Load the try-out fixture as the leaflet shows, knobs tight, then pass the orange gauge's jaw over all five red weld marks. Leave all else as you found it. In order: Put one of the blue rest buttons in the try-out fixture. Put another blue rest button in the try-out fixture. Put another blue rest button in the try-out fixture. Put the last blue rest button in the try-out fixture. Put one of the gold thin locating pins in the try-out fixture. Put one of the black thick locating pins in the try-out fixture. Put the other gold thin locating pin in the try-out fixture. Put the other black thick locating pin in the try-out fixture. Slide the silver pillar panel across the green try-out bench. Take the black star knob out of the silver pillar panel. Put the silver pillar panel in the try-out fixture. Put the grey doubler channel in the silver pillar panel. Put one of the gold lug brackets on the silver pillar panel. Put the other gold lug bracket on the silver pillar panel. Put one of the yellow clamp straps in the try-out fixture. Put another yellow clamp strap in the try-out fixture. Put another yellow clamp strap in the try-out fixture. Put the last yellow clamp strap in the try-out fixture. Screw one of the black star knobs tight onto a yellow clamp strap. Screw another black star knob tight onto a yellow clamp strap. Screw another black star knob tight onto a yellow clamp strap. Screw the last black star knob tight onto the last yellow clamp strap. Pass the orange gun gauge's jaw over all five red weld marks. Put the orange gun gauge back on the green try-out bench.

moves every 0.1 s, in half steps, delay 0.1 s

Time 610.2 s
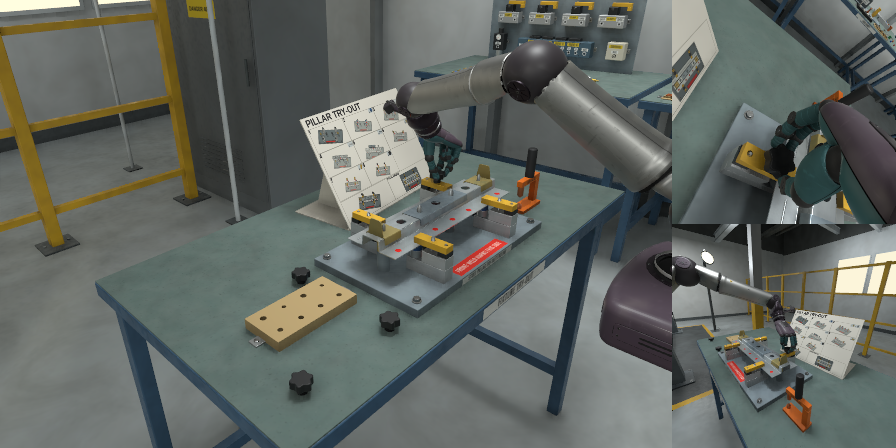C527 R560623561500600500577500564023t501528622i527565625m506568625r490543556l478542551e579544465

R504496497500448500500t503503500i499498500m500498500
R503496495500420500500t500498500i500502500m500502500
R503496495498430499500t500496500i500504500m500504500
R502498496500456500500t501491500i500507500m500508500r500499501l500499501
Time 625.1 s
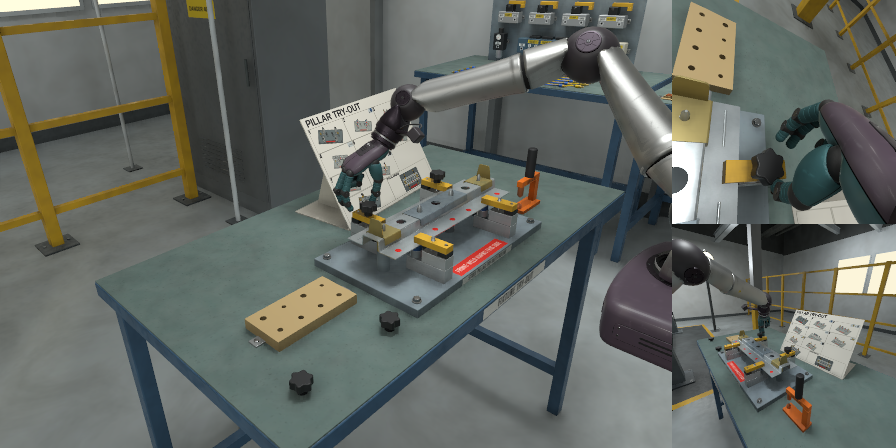C527 R511621514500600501406500466047t507514624i524576625m506577625r490540566l478539559e616544498

R468502446497462501500t509501500
R455500466497462501500t508506500
R451500489497462501500t504512500
R460502515500462500500t498515500
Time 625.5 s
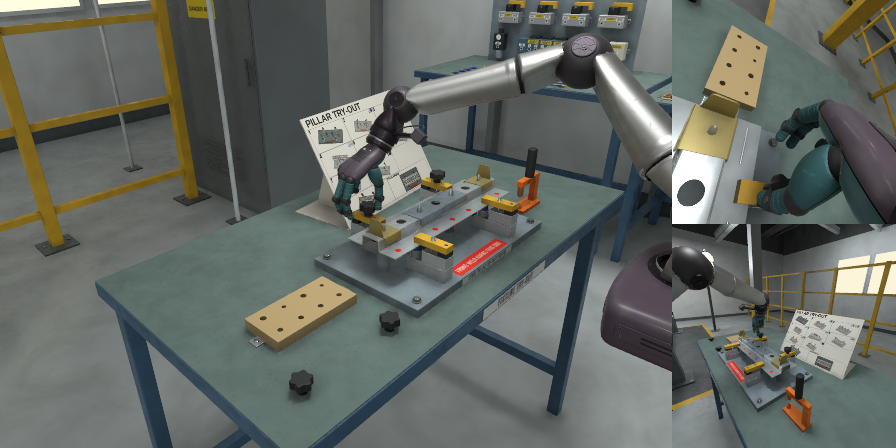C527 R507621506500600500415500448057t522505624i524576625m506577625r490540566l478539559e609549499

R476502535500462500500t492515500
R504504546500462500500t489507500
R529504543499460502500t491500500
R551504528499460502500t492495500
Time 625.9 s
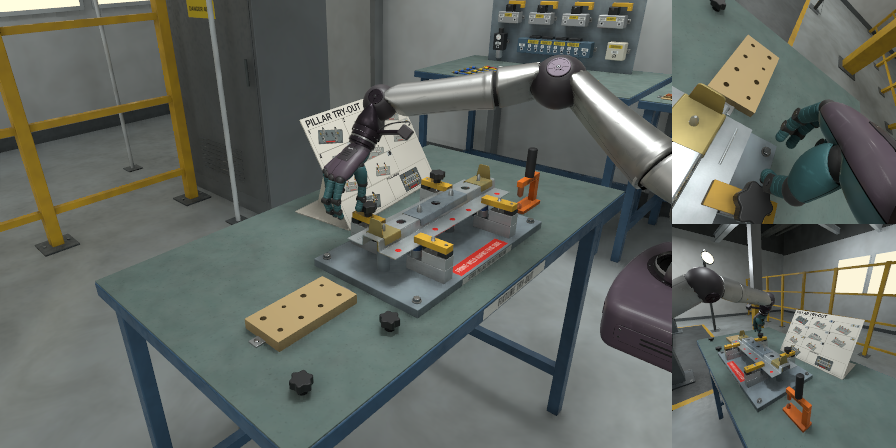C527 R503621510500600500426500432034t519528623i524576625m506577625r490540566l478539559e602558500

R564504512500462500500t494490501
R567502487498462499500t499486502
R563500468498464499500t504486502
R552500467498472499500t508492501
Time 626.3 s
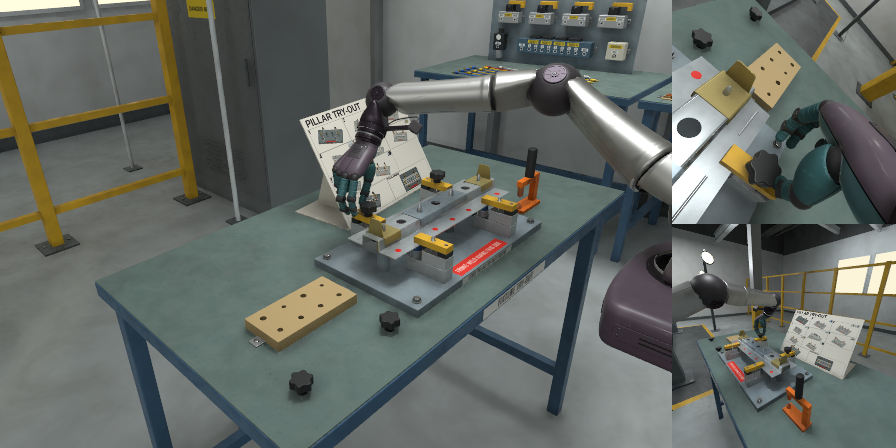C527 R511622513500600500442500419044t505517623i524576625m506577625r490540566l478539559e606559503

R538498480t510498501
R511498509t509502501
R489496533t504504500
R481498535t500505500
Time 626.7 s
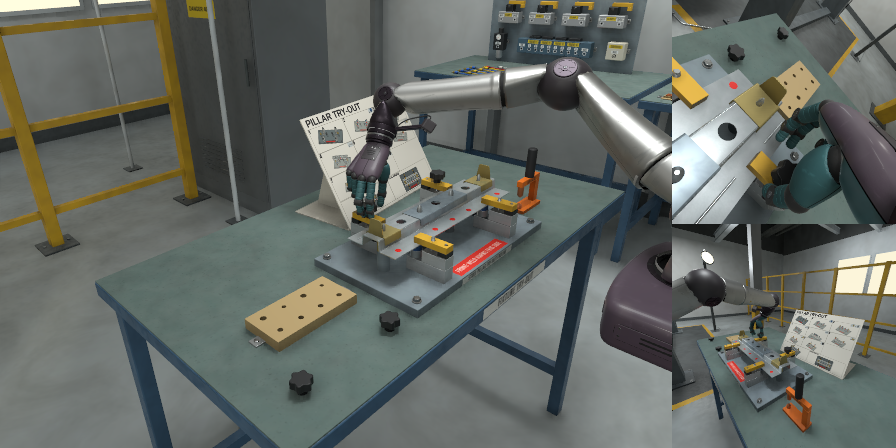C527 R516622511500600500450500414049t516513625i524576625m506577625r490540566l478539559e607559503

Rt499506500i500495500m500495500
R497500510t499505500
R502502501t499505500i500495500m500495500
Rt499505500i500496500m500495500
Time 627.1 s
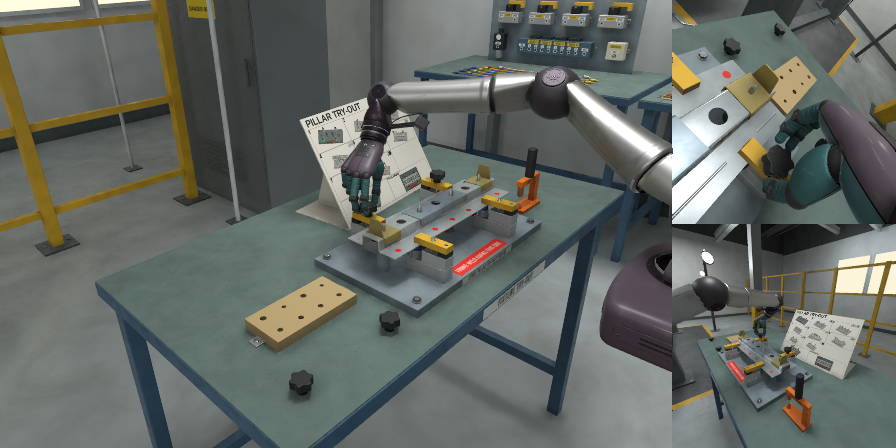C527 R514622515500600500450500413038t516519625i524572625m506572625r490540566l478539559e603561503

R503502499t500505500i500496500m501500500
Rt500505500i500496500m500501500
Rt500500499i500498500
Rt501511497i499495499m500493498r500500499l500500499
Rt502523493i498489497m500487496r500500497l500500497
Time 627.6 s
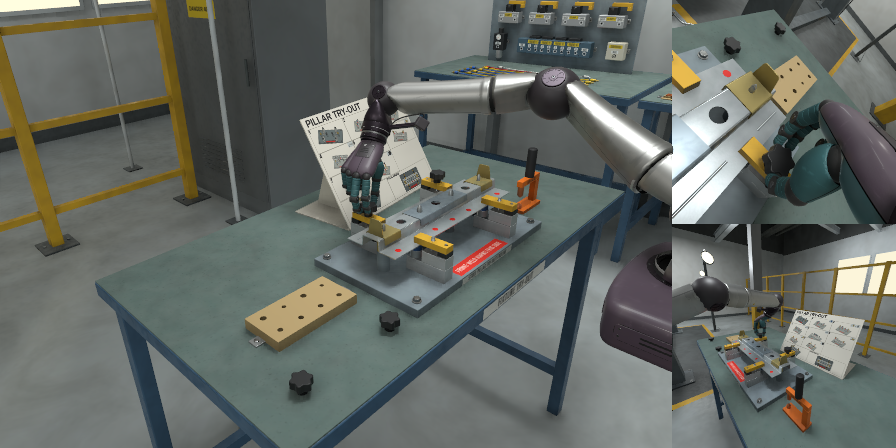C527 R514622515500600500450500413032t515523624i524569625m506572625r490540566l478539559e603562503

R503498499500508500500t503531489i498485495m499484494l501500497
R503498499500548500500t503530490m499485495r500500497
R503498499500594500500r500500497l501501498
R503498499502632501500i498485496r500500497l500500498
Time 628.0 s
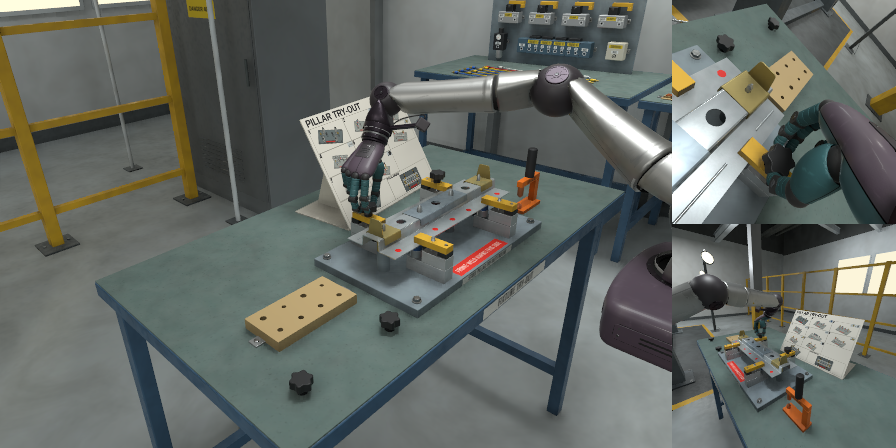C527 R514622515501600500434500425029t515525624i524568625m506570625r490540562l479540556e609557503

R503498499502648501500r500500497l500500498
R503500499502652501500t504530490i498486496r500500497l500500498
R503500499501650503500
R504500500501636503500r500501498l500501498
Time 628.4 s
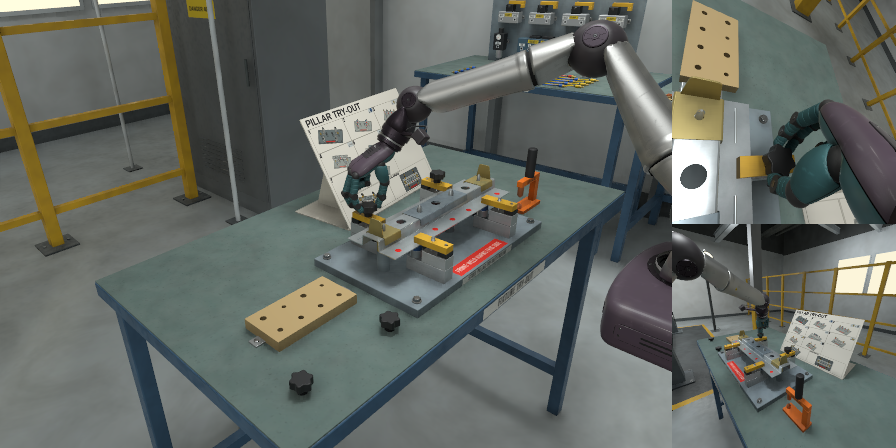C527 R514622514502600500400502494029t513524624i523567625m506570625r491540559l479540553e616535491

R504500500501622503500
R504500502501610503500
R504498502502604501500t511529490r499501499l500501499
R504498502503602499500
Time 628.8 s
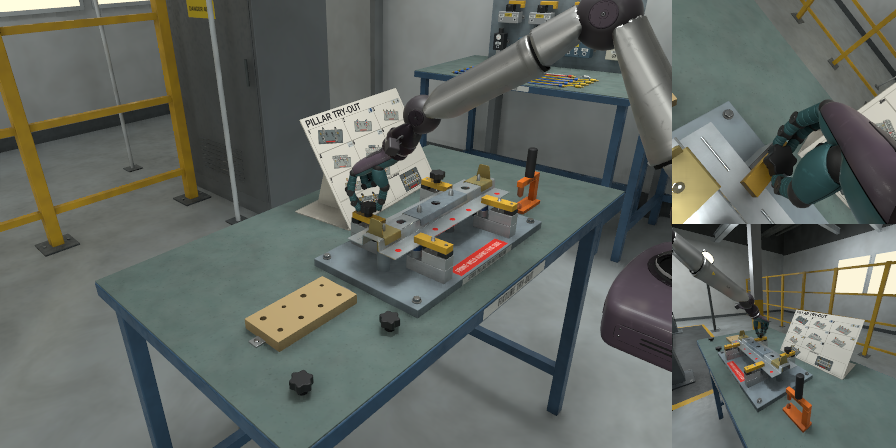C527 R514622514500600498416501554027t508526623i524567625m506570625r490541557l478541552e604524466

R504498502503602499500
R504498502503614499500t514529490i497486496r500501499
R504496502503630499500e392558372
R504496502504646497500t518529490i496485495r500501499
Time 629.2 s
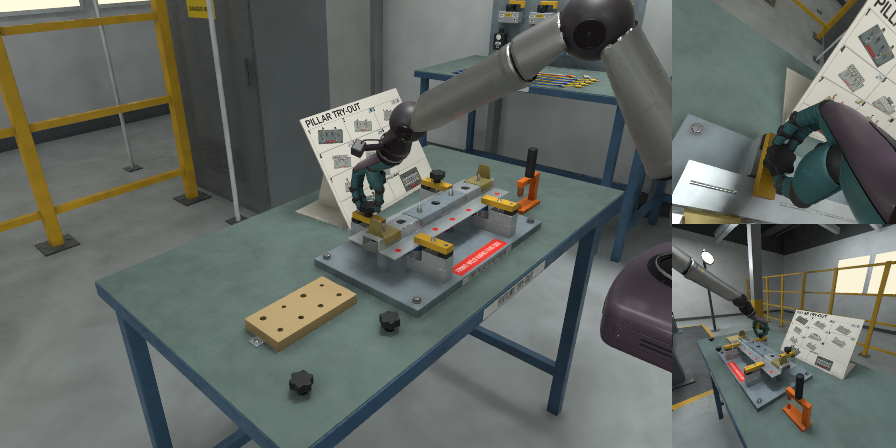C527 R514623515500600497460502591026t506527623i525567625m506568625r490542556l478542551e588527444

R504496502505656496500
R503494499505636496500t522529490r500501499
R504494497505592496500t525530489
hold
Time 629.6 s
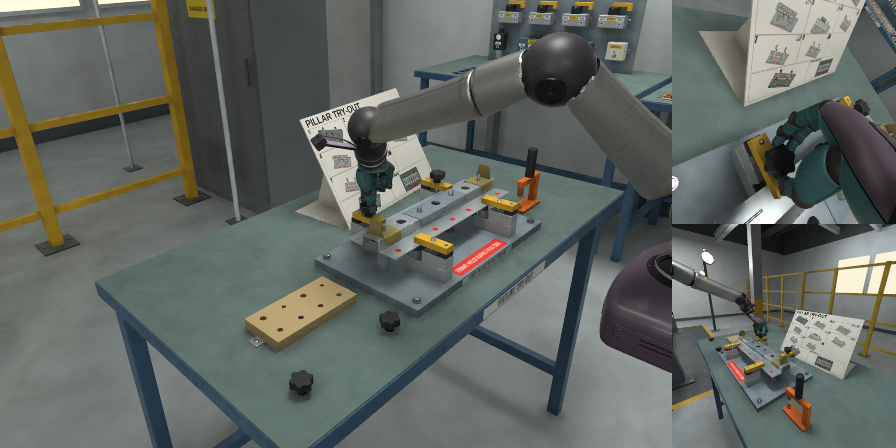C527 R513623515499600499529501596024t501527622i526565625m506568625r490543556l478542551e574540436

hold
hold
Ri495485495m499486495
hold
R505496498500482500500t513515497i497492497m499493497
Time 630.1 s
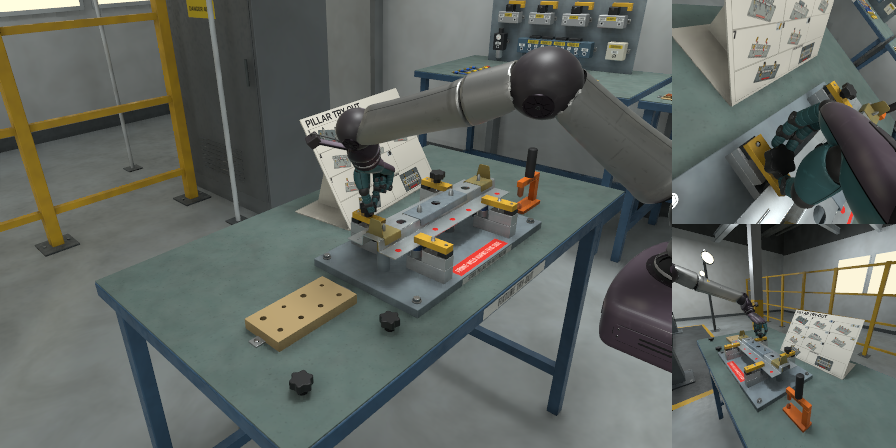C527 R513622515500600500535500594024t501528622i526566625m506568625r490543556l478542551e573542435

R505496498500438500500t500499500i500499500m500499500
R506494497500420500500t500498500i500502500m500502500
R506494497500434500500t500496500i500504500m500504500
Rt503489501i500511500m500511500r500499502l500499501
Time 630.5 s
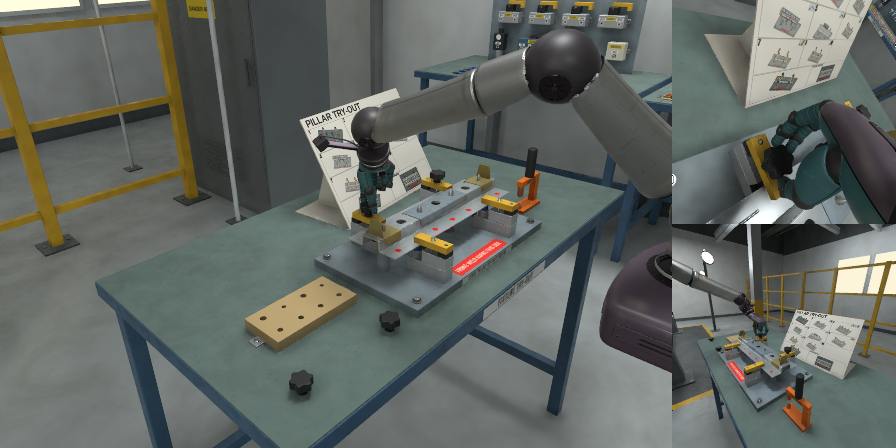C527 R514622515500600500503500600029t501525622i526568625m506570625r490543556l478542551e579534435

R499500497t508487502i500515500m500510500r500497503l500499503
Rt510491502i498510500r500498506l500499503
Rt509496501i498503500r500499504l501499505
Rt506499500i498499500l500500503
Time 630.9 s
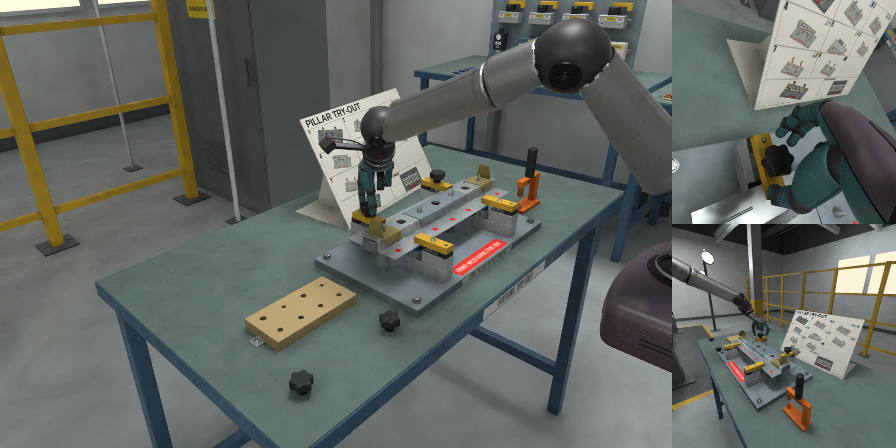C527 R514622515500600500497500600052t512513624i525581625m506580625r490540561l478540556e580533436

R504484497t504502500i499497500m500498500r500500502l500500503
R502460496r500500502
R500438488500496500500r500500502
R496428475500490500500r500500502l501500501
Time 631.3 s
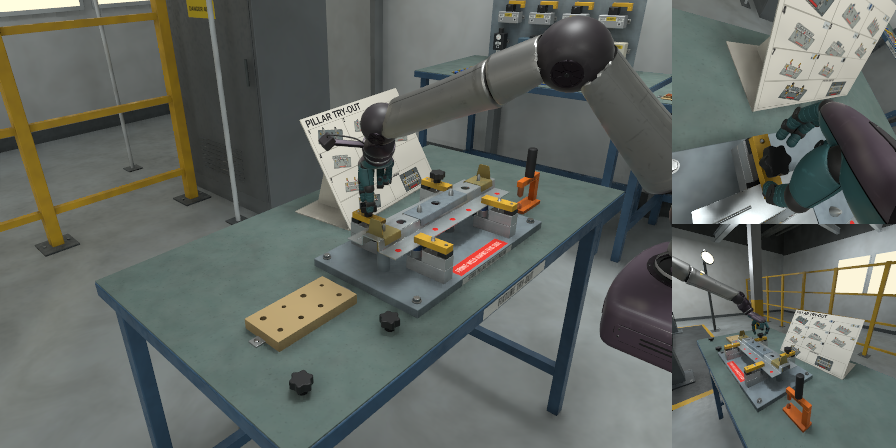C527 R513618514500600500496500600048t515515624i524578625m506578625r490540563l478540558e582531435

R490434456500484500500r500500502
R485448437500478500500r500500502
R477468417500470500500t500498500i500502500m500503500l500499501
R472488398500462500500
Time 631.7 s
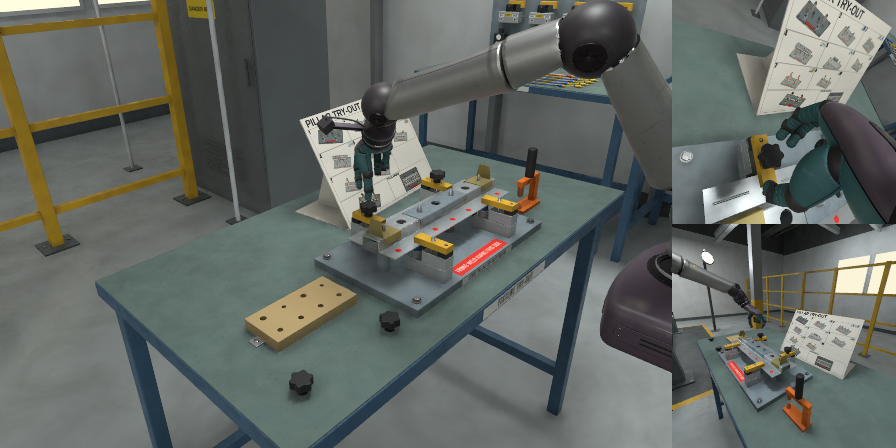C527 R511609506500600500486500599049t515515624i524579625m506579625r490540566l479540559e587526432

R465506378500456500500
R460524361500450500500
R456536348500444500500
R454546338500440500500
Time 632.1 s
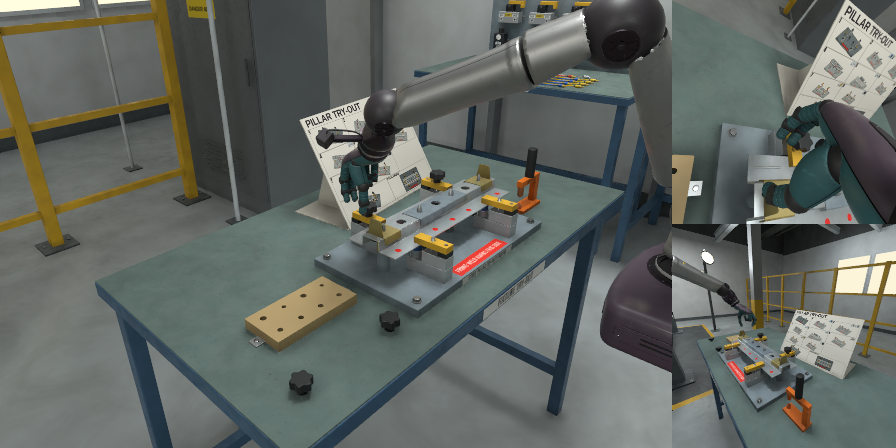C527 R505612485500600500461500592052t515513624i524580625m506581625r490540566l478539559e591523426

R453548333500438500500
R451550332500438500500
R451550332500440500500
R451552332497440501500
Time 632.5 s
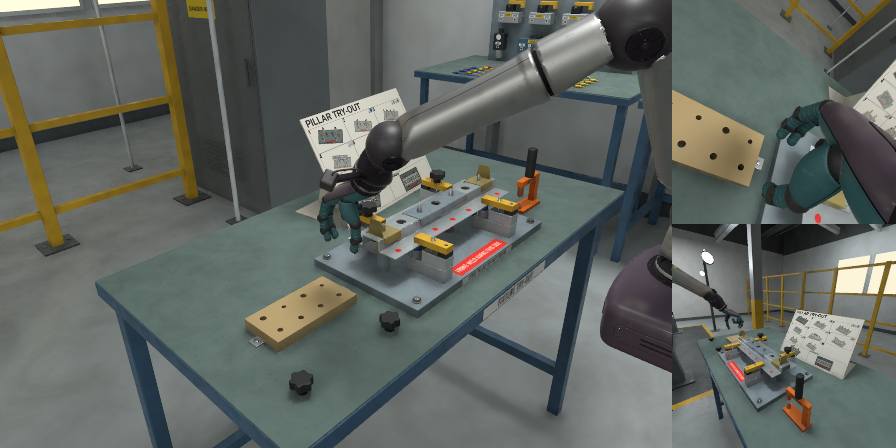C527 R497620459501600501433500574052t515513624i524580625m506581625r490540566l478539559e592524420

R452552330497440501500
R453552333499438502500
R454550331499438502500
R453550333499438502500
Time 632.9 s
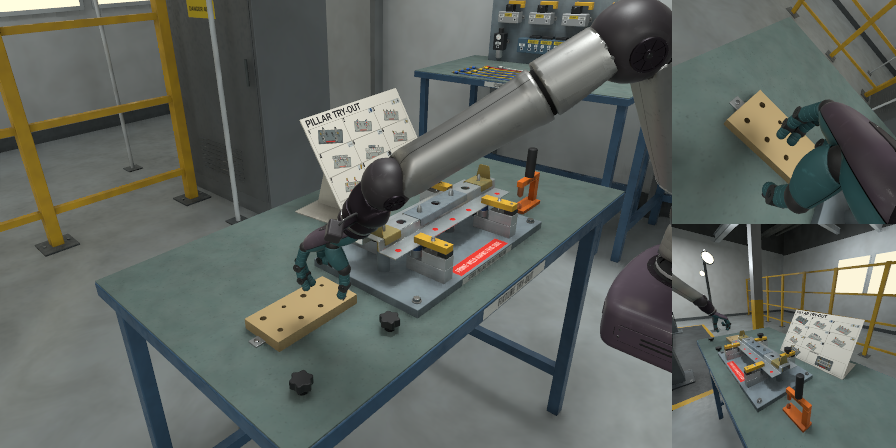C527 R489628433501600500412500548052t515513624i524580625m506581625r490540566l478539559e588527417

R455546345499444502500
R463540368499452502500
R475528404499466502500
R487514445497480501500
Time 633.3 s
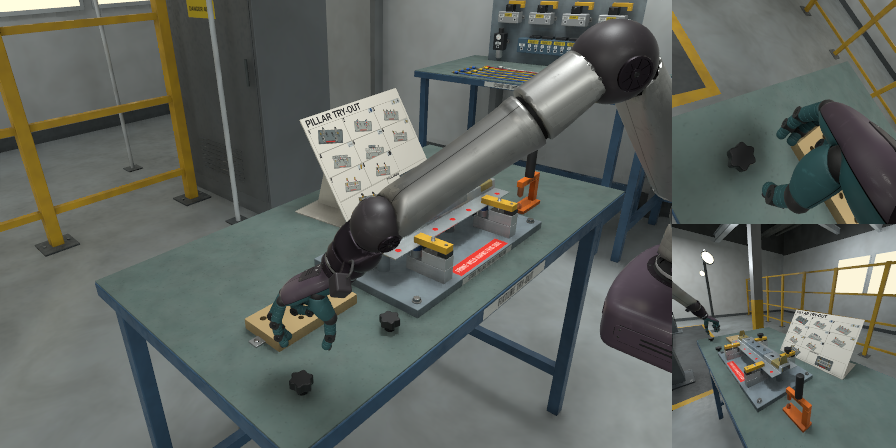C527 R482635410500600500402500522052t515513624i524580625m506581625r490540566l478539559e583533415

R496504475
hold
R501500498500498500500
hold
